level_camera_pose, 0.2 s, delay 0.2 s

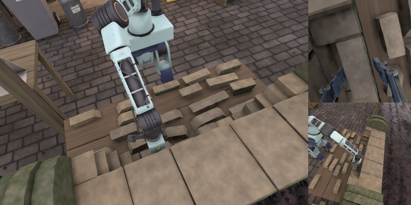R -63 783 284, 1 100 -1, -35 1 94, 72. Base. Camera 919, -8 81 58, 100 10 0
R484696321501600499465501594072 B500500500

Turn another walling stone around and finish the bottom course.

R484693321
